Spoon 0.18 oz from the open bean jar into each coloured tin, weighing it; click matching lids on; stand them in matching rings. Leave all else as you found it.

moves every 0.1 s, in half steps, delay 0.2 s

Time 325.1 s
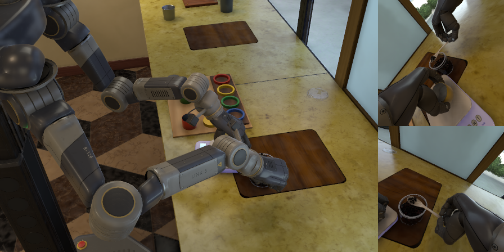C539 R546705438502597526599495510000t518535606i519554608m505534595r490542559l478540553e459649371 L523711475500600499406500535048t514487624i524425625m507423625r490457556l478458551e433684520

Lt500504500i500496500m500496500
Lt500506500i500491500m500491500r500501502l500502504
Lt501504500i500492500r500502506l500501503
Lr500501504l501502506
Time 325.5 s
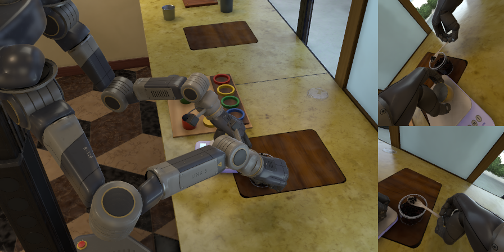C539 R546705438502597526599495510000t518535606i519554608m505534595r490542559l478540553e459649371 L523711474500600499406500535058t514491624i524419626m507418625r490457557l478459552e433684520

Ll500500503
Lr500500502l500500503
L497494502l500500502
L497486502r500500502
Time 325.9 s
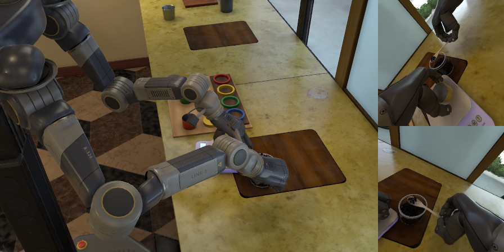C539 R546705438502597526599495510000t518535606i519554608m505534595r490542559l478540553e459649371 L523711474500600499406500535065t515493624i524413625m507413625r490459562l478460557e433684520

L498472504r500500502
L501460509500502500500r500500502l501500501
L505456527500512500500r500500502
L507460550500522500500l500501501
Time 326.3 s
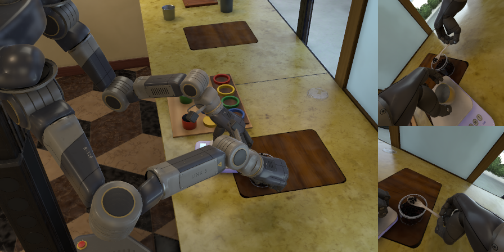C539 R546705438502597526599495510000t518535606i519554608m505534595r490542559l478540553e459649371 L523705475500600499407500536065t515493624i524413625m507413625r490459564l478460558e435683520

L513470576500532500500r500501501l500501501
L518480596500542500500r500501501
L520486607500546500500
L521486609500546500500
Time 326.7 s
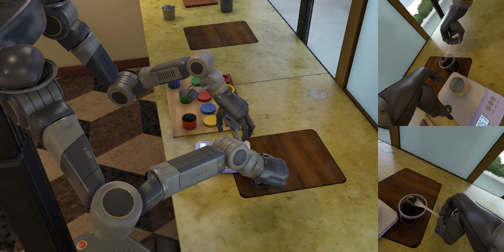C539 R546705438502597526599495510000t518535606i519554608m505534595r490542559l478540553e459649371 L527698494500600500420500560065t515493624i524413625m507413625r490460566l479461560e439681526

L520484607500548500500
L519484605500548500500
L520486603502546499500
L517486595501542497500
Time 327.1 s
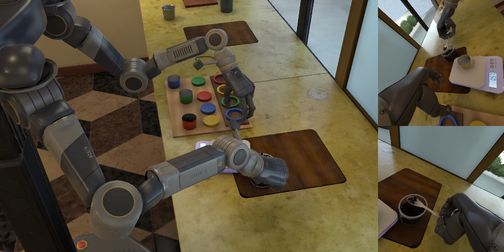C539 R546705438502597526599495510000t518535606i519554608m505534595r490542559l478540553e459649371 L531696514499600499443500582065t515493624i524413625m507413625r490460566l479461560e448673537

L513488572499530498500
L506492545500520500500
L501496521
hold
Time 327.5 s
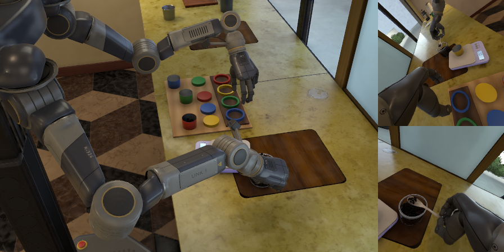C539 R546705438502597525599495510000t518535606i519554608m505534595r490542559l478540553e459649371 L535694530500600499465501594065t515493624i524413625m507413625r490460566l479461560e456661545

hold
hold
hold
hold
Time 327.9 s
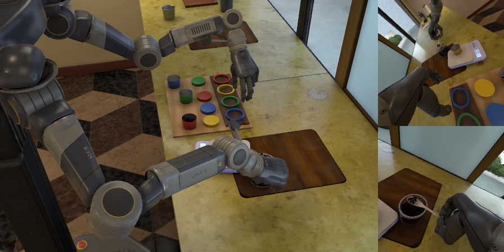C539 R546705438502597525599495510000t518535606i519554608m505534595r490542559l478540553e459649371 L535694531500600500466500594065t515493624i524413625m507413625r490460566l479461560e456661545

hold
L497500499
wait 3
R491498505
R485498509499500498500
R473498514
R465496519497502499500
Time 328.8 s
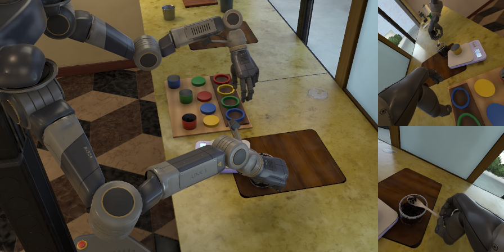C539 R545705439503597525599494510000t518535606i519554608m505534595r490542559l478540553e458649371 L535694531500600500465500594065t515493624i524413625m507413625r490460566l479461560e456661545

R462496523496502500500
R459496525496500500500
R459498525e498504501
R459498525496500500500
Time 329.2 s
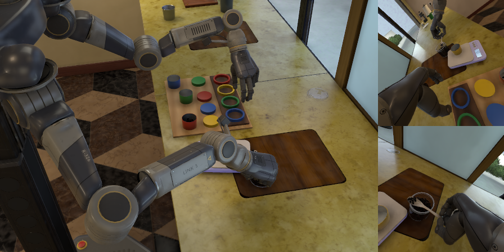C539 R538705443503597523599494509000t518535606i519554608m505534595r490542559l478540553e456652370 L535694531500600500465500594065t515493624i524413625m507413625r490460566l479461560e456661545

R461496524
R461496524496500500500
R464494522493500500500
R467492520488500500500
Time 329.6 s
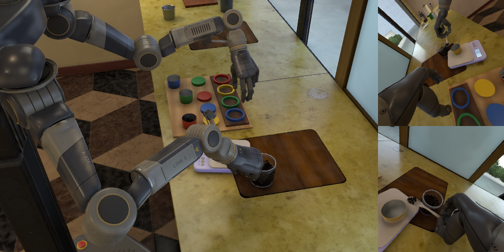C539 R529704448503598520599495509000t518535606i519554608m505534595r490542559l478540553e455653371 L535694531500600500465500594065t515493624i524413625m507413625r490460566l479461560e457661545

R477488516479500501500
R488484512471500501500
R496480512465500500500e563462539
R498480513462500499500e567456549
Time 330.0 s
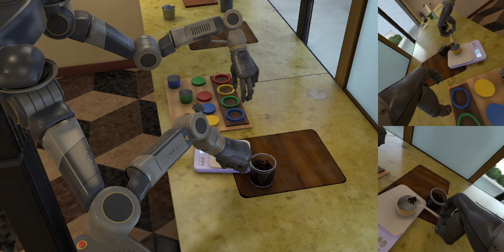C539 R524702451503600505599497510000t518535606i519554608m505534595r490542559l478540553e461651375 L535694531500600500465500594065t515493624i524413625m507413625r490460566l479461560e457661545

R498478515460500499500
R497476518458500500500
R496474521455500499500
R498472524452500498500
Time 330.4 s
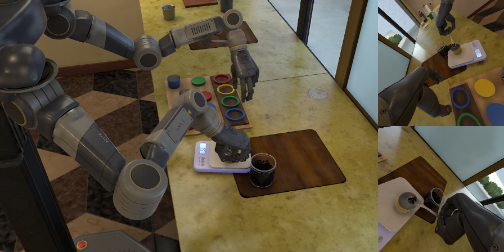C539 R524697453504597475599499510000t518535606i519554608m505534595r490542559l478540553e475643387 L535694531500600500465500594065t515493624i524413625m507413625r490460566l479461560e457661545

R497472530451500499500e547462602
R496472533449500500500e538464606
R497476534451500499500e526474608
R496480535452500498500e514484608
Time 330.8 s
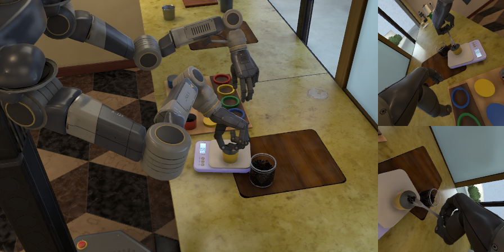C539 R524691457504583445599502510000t518535606i519554608m505534595r490542559l478540553e485635409 L535694531500600500465500594065t515493624i524413625m507413625r490460566l479461560e456661545

R497484530460500499500e505490593
R498486524469500500500e499492573
R498482513481500500500
R498474501490500499500
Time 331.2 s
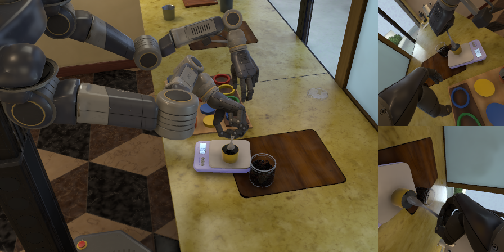C539 R524687464504560420599505509000t518535606i519554608m505534595r490542559l478540553e487632429 L535694531500600499465500594065t515493624i524413625m507413625r490460566l479461560e456661545

R506468487
R519466477498498501500
R534478463
R546490452499500498500
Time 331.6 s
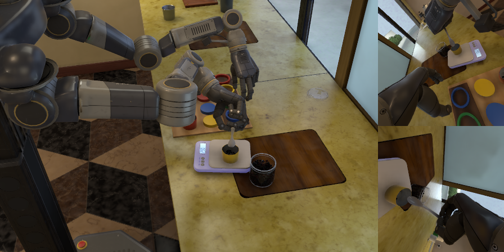C539 R525680463505554416599505509000t518535606i519554608m505534595r490542559l478540553e487628429 L535694531500600499466501594065t515493624i524413625m507413625r490460566l479461560e456661545

R553498445e502490464
R557502443e501492467
R554504446498500501500e500496472
R547510453e499502479
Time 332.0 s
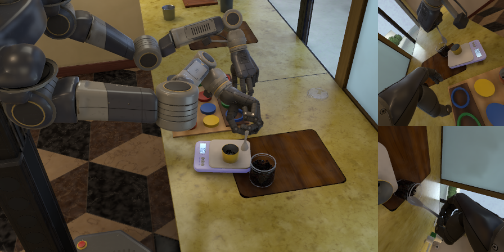C539 R538679451505553416600505509000t518535606i519554608m505534595r490542559l478540553e488626420 L535694531500600499465501594065t515493624i524413625m507413625r490460566l479461560e456660545

R532524467e499510491
R517540482
R506548499
R500550507
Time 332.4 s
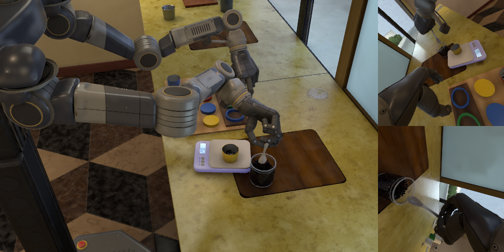C539 R546683444504553415599506508000t518535606i519554608m505534595r490542559l478540553e487628418 L535694531500600500465500594065t515493624i524413625m507413625r490460566l479461560e456661545

R497546507506500499500
R496542505513500499500
R497534499522500498500
R497528495531498500500
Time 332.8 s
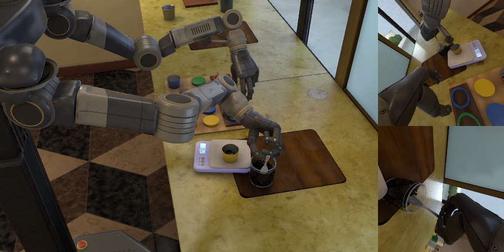C539 R546694445504555417599505508000t518535606i519554608m505534595r490542559l478540553e486634419 L535694531500600499465500594065t515493624i524413625m507413625r490460566l479461560e456661545

R499522494538500501500e492504449
R497518495539500500500
R498510492538500501500
R497504488538500501500
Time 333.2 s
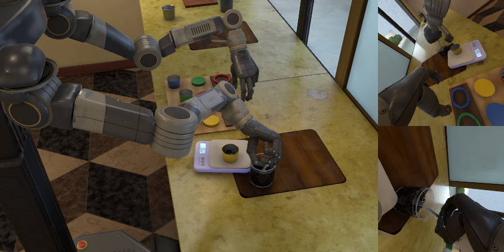C539 R546701445505576435599503510000t518535606i519554608m505534595r490542559l478540553e484636408 L535694531500600499465500594065t515493624i524413625m507413625r490460566l479461560e456661545

R497498483538500501500
R498494480538500501500e471510433
R498494478539500500500e468510435
R498496478539500500500e463516438
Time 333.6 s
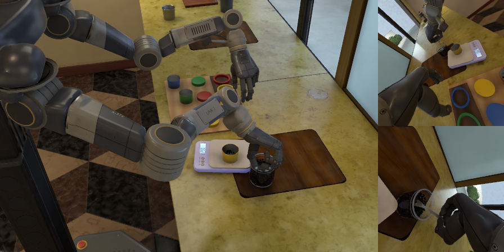C539 R546702443504590456599501510000t518535606i519554608m505534595r490542559l478540553e479638393 L535694531500600499465500594065t515493624i524413625m507413625r490460566l479461560e456661545

R498500478538500501500e460520445
R498502480538500501500e459522452
R499504482538500501500
R498506485538498501500
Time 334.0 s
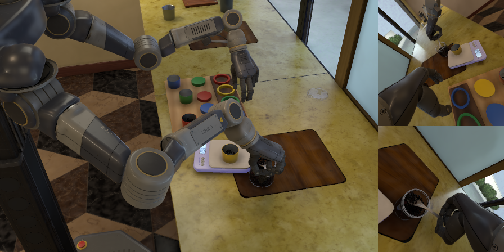C539 R546703440504599485599498510000t518535606i519554608m505534595r490542559l478540553e470642380 L535694531500600499465500594065t515493624i524413625m507413625r490460566l479461560e456661545

R497508490538500501500
R498508492533500501500
R498506497525500499500
R499504498516500500500
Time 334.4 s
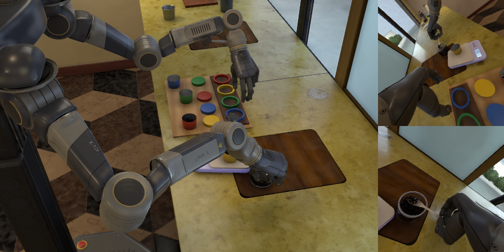C539 R546705438503599516599496510000t518535606i519554608m505534595r490542559l478540553e460649373 L535694531500600500465500594065t515493624i524413625m507413625r490460566l479461560e456661545

R497502499507500500500
hold
hold
R498498501500500500500
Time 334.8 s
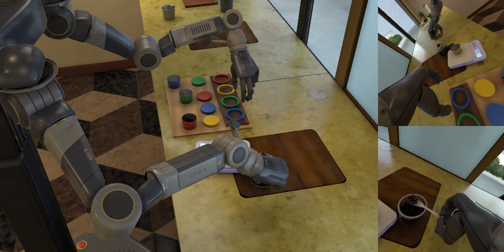C539 R546705438503597524599495509000t518535606i519554608m505534595r490542559l478540553e458651372 L535694531500600500465500594065t515493624i524413625m507413625r490460566l479461560e456661545

hold
hold
hold
hold
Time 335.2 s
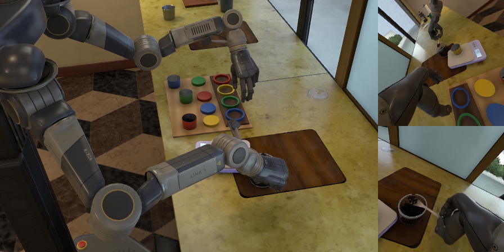C539 R546705438503597524599495509000t518535606i519554608m505534595r490542559l478540553e458651372 L535694531500600500465500594065t515493624i524413625m507413625r490460566l479461560e456661545

R491498505
R485498509
R473498514497500499500e498498497
R465496519
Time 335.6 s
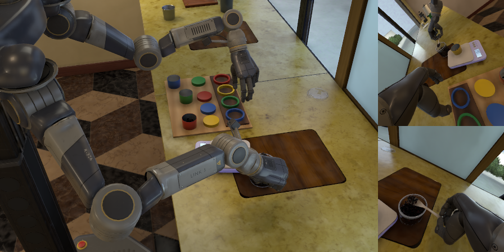C539 R546705439503597524599495509000t518535606i519554608m505534595r490542559l478540553e458652372 L535694531500600500465500594065t515493624i524413625m507413625r490460566l479461560e456661545

R461496521497500499500
R461496524
R461496524497498499500
R461498524496498500500
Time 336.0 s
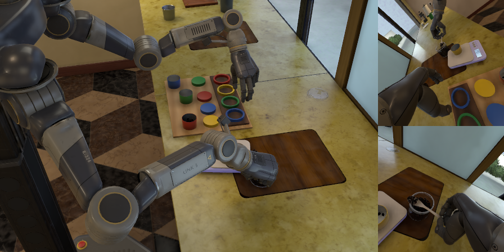C539 R537705443504597522599494509000t518535606i519554608m505534595r490542559l478540553e455653371 L535694531500600500465500594065t515493624i524413625m507413625r490460566l479461560e456661545

R459498525
R459498525497500499500
R464496522493500500500e506502506
R467492520488500500500e517492509
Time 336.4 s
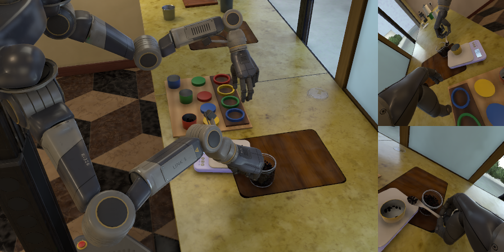C539 R529704448504598520599494510000t518535606i519554608m505534595r490542559l478540553e453656371 L535694531500600500465500594065t515493624i524413625m507413625r490460566l479461560e457661545

R477488516481498500500
R488484512472498500500
R495482510465500500500
R497480514462500499500
